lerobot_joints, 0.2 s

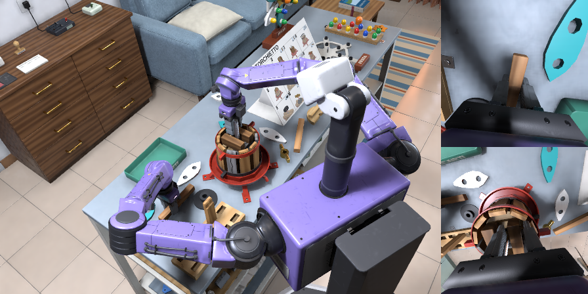R joints 119 5 59 69 100 94 -1, 557 -2 209, 0 0 -100, 41 -91 0, 38. L joints 105 58 52 99 -64 -76 -7, 501 318 17, 0 0 -100, 92 40 0, 27. Torso joints 722. Base. Camera -360 457 1206, 63 -27 -73, -49 -87 -10
{"right_j1.pos": 119.4, "right_j2.pos": 5.0, "right_j3.pos": 59.4, "right_j4.pos": 68.5, "right_j5.pos": 99.8, "right_j6.pos": 93.7, "right_j7.pos": -0.8, "right_grip.pos": 40, "left_j1.pos": 105.5, "left_j2.pos": 57.9, "left_j3.pos": 52.3, "left_j4.pos": 99.2, "left_j5.pos": -63.7, "left_j6.pos": -76.2, "left_j7.pos": -7.3, "left_grip.pos": 28, "t1.pos": 722.0, "forward.pos": 0.0, "left.pos": 0.0, "turn_left.pos": 0.0}

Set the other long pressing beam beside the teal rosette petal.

{"right_j1.pos": 119.2, "right_j2.pos": 5.1, "right_j3.pos": 59.5, "right_j4.pos": 68.3, "right_j5.pos": 100.0, "right_j6.pos": 93.9, "right_j7.pos": -1.2, "right_grip.pos": 0, "left_j1.pos": 105.4, "left_j2.pos": 57.9, "left_j3.pos": 52.2, "left_j4.pos": 99.3, "left_j5.pos": -64.0, "left_j6.pos": -76.0, "left_j7.pos": -7.3, "left_grip.pos": 40, "t1.pos": 722.0, "forward.pos": 0.0, "left.pos": 0.0, "turn_left.pos": 0.0}
